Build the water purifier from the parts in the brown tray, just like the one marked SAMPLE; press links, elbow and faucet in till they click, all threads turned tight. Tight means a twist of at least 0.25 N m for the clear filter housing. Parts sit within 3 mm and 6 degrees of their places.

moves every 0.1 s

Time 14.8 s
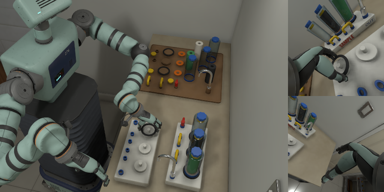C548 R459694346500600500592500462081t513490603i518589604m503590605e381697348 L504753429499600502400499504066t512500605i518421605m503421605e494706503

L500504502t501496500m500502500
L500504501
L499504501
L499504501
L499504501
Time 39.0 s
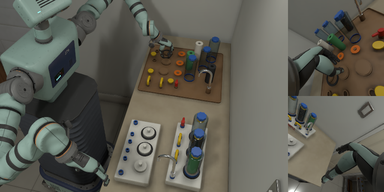C548 R459694346500600500592500462081t513490603i518589604m503590605e381697348 L529749553500600500402500480026t513480605i518441607m504441605e463667596

L504517546500493500500t500518500i500481498m500481500
L504517549500493500500t500519500i500481499m500481500
L504517543500494500500t500518500i500484500m500482500
L503515530501496500500i500489500
L502511517
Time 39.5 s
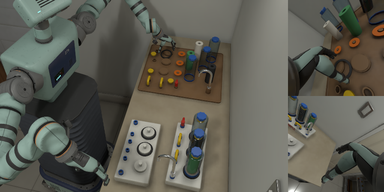C548 R459694346500600500592500462081t513490603i518589604m503590605e381697348 L532758574499600500405500470077t513506605i518416606m504416606e460667598

L500505507500499499500i500498500
Lt500501500
hold
hold
L499498500500504500500
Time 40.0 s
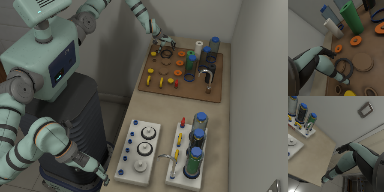C548 R459694346500600500592500462081t513490603i518589604m503590605e381697348 L532759575500600500404500471079t513507604i518415606m504415606e461667598

L499498500500508500500
L499497501500512500500
L499497501500515500500
L499497501500517500500
L498497501500518500500
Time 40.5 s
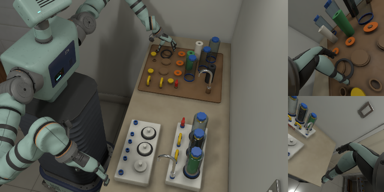C548 R459694346500600500592500462081t513490603i518589604m503590605e381697348 L532759575500600500400500497079t513507604i518415606m504415606e459665598

L498497501500517500500
L499498501500516500500
L499501501500513500500
L499504501500509500500
L499503500500505500500
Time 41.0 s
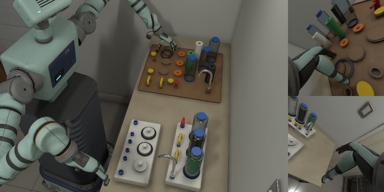C548 R459694346500600500592500462081t513490603i518589604m503590605e381697348 L532760576500600500402500521079t513507604i518415606m504415606e458665598

hold
hold
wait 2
L498500500502500499500
L498502500504500497500
L498502500504500496500
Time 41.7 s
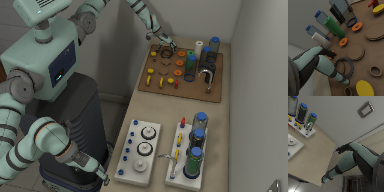C548 R459694346500600500592500462081t513490603i518589604m503590605e381697348 L531760576502600503402501522079t513507604i518415606m504415606e459666598

L498502500504500496500
L498502499505500496500
L499502499505500495500
L499502500505500495500
L498503500504500496500
